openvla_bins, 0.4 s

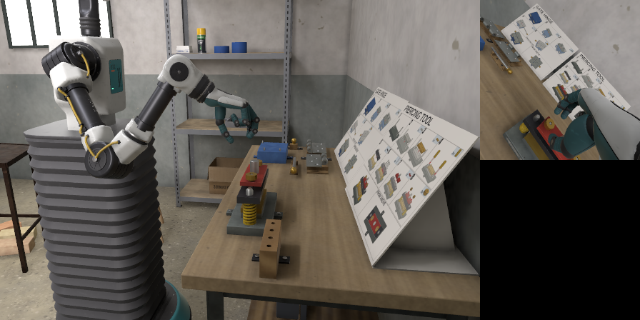R -1 -62 969, 24 93 27, 95 -29 14, 35, tips 15 23 124, 24 73 126, 6 72 125, -10 40 66, -21 39 59. Base. Camera 411, -1 -96 -28

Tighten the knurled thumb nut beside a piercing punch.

148 151 130 123 78 140 104 128 128 128 128 128 128 128 128 128 128 128 128 128 128 129 128 128 128
